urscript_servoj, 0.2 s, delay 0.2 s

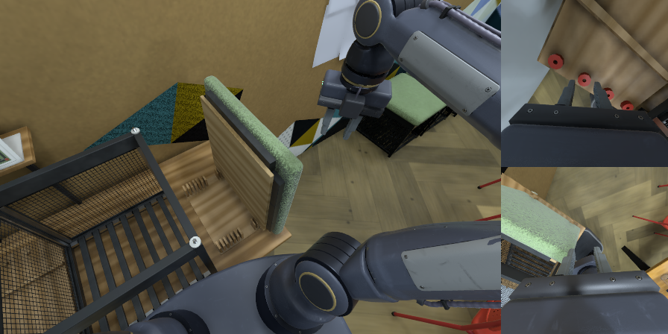R joints -17 -16 -14 102 -24 93 42, 289 -327 527, 3 0 -100, -64 -77 -2, 36. L joints 67 48 -27 96 43 25 -78, 92 610 56, 0 0 -100, 67 -74 0, 36. Torso joints 578. Base. Camera 38 -26 881, 53 -22 -82, -38 -92 0
servoj([-0.2965, -0.2804, -0.2406, 1.7809, -0.4213, 1.6200, 0.7332]) # right
rq_move(172) # right
servoj([1.1762, 0.8348, -0.4627, 1.6727, 0.7561, 0.4337, -1.3605]) # left
rq_move(172) # left
set_torso([0.578])
set_base([0.000, 0.000, 0.0000])

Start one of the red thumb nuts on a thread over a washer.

servoj([1.2036, 0.8833, -0.4285, 1.6452, 0.7728, 0.4046, -1.3743]) # left
set_base([0.000, 0.000, 0.0001])
